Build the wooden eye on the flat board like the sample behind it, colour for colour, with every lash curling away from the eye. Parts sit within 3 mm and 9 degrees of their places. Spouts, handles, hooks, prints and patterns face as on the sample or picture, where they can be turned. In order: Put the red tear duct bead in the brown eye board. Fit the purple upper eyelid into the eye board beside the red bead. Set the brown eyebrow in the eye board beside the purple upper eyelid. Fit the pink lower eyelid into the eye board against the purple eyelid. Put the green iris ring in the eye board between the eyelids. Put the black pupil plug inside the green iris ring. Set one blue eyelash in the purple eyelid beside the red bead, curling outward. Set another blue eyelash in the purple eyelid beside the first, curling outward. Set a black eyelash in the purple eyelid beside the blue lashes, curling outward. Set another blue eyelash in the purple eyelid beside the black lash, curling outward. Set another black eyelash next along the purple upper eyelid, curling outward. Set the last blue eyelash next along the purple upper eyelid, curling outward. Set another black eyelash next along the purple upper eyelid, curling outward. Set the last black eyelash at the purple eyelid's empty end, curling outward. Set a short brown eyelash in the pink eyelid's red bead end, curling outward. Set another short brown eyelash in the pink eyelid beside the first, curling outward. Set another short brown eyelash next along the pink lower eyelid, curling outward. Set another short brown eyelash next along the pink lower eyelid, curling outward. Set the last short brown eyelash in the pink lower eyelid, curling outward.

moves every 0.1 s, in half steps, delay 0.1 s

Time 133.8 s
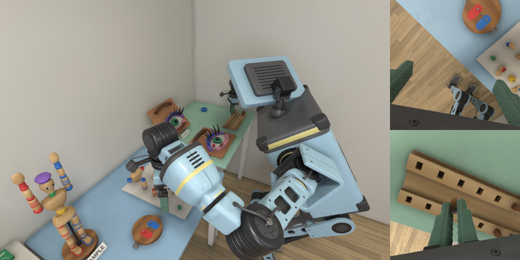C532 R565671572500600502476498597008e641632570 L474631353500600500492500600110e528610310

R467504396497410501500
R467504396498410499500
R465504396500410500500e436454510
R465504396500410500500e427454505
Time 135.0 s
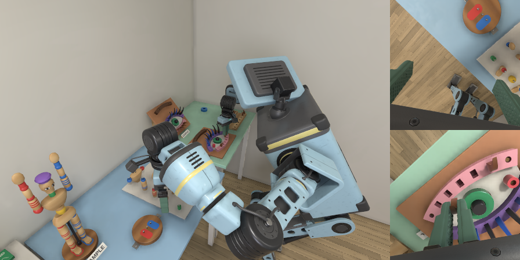C532 R544675502500600501429500430008e585604563 L474631353500600500492500600110e528610310

R487522468497474501500
R496514488499490502500
R499504497
hold
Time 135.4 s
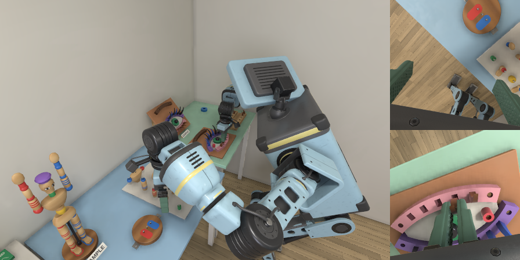C532 R542679496500600500442500418008e581604560 L474631353500600500492500600110e528610310

hold
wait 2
R500502500
R500506500
R500510500
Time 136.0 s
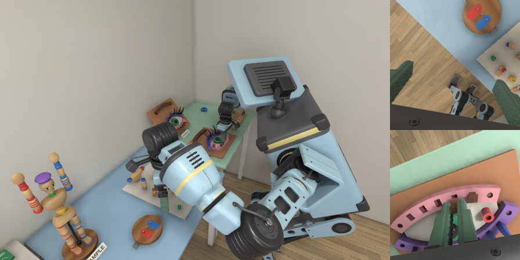C532 R542680496500600500442500419008e580604560 L474631353500600500492500600110e528610310

R500510500
R500510500
R500510500
R500512500
